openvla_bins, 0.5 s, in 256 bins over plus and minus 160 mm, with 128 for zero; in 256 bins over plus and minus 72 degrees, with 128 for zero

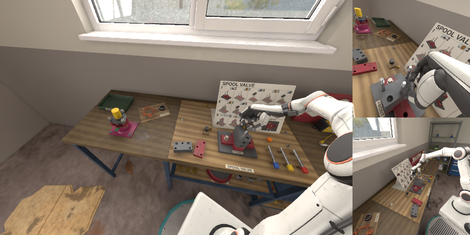R 401 54 686, -32 75 57, -46 -65 60, 0, tips 25 55 153, 27 77 155, 9 61 103, -14 57 92, -30 56 83. Base. Camera 687, 0 -69 -73

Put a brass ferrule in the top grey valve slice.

126 135 135 128 128 128 0 128 133 127 129 124 127 128 128 125 128 129 126 128 129 126 128 128 128
